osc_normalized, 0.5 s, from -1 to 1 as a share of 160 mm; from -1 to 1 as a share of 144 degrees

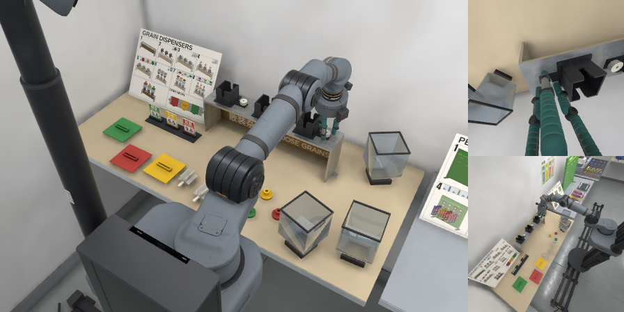R 796 30 186, 24 5 -97, -51 86 -8, 34. Base. Camera -335 -327 1164, 60 40 -69, 54 -84 -1

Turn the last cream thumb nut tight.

[0.006, -0.002, -0.001, -0.103, -0.019, 0.410, 0.47, 0.000, 0.000, 0.000]
